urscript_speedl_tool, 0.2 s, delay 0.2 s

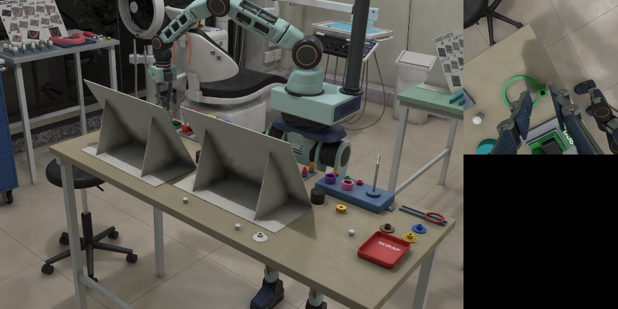R -266 760 2141, 1 100 0, 83 -1 56, 30. Base. Camera 1676, 1 41 91, 100 -3 0

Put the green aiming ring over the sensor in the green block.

speedl(in_tool([-0.002, 0.001, 0.060, 0.00, 0.00, 0.02]), a=5)
rq_move(200)
set_base([0.000, 0.000, 0.00])
